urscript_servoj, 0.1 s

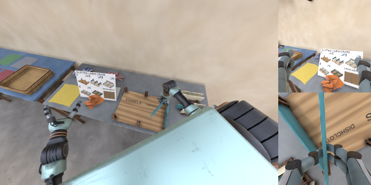R joints -5 30 98 30 -92 -18, 394 -392 172, 0 0 -100, 93 37 0, 1, tips 0 -9 145, 12 9 147, -12 9 146. L joints -25 15 128 1 -15 92, 509 250 434, 99 -11 -5, -11 -98 -17, 126, tips 0 75 145, 12 -74 147, -12 -74 147. Torso joints 931. Base. Head -25 55. Camera 116 -31 903, 52 -24 -82, -42 -91 0
servoj([-0.0847, 0.5250, 1.7053, 0.5228, -1.5999, -0.3140]) # right
rq_move(252) # right
set_thumb([0.000, -0.009, 0.145]) # right
set_index([0.012, 0.009, 0.147]) # right
set_middle([-0.012, 0.009, 0.146]) # right
servoj([-0.4426, 0.2544, 2.2423, 0.0228, -0.2616, 1.6101]) # left
rq_move(0) # left
set_thumb([0.000, 0.075, 0.145]) # left
set_index([0.012, -0.074, 0.147]) # left
set_middle([-0.012, -0.074, 0.147]) # left
set_torso([0.931])
set_base([0.000, 0.000, 0.0000])
set_head([-0.4368, 0.9582])

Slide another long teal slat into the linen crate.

servoj([-0.0096, 0.3612, 1.6918, 0.3633, -1.6729, -0.5028]) # right
rq_move(255) # right
set_thumb([0.000, 0.018, 0.127]) # right
set_index([0.012, -0.014, 0.134]) # right
set_middle([-0.012, -0.013, 0.135]) # right
servoj([-0.4427, 0.2564, 2.2414, 0.0225, -0.2599, 1.6124]) # left
set_base([0.000, 0.000, 0.0001])
set_head([-0.4339, 0.9582])
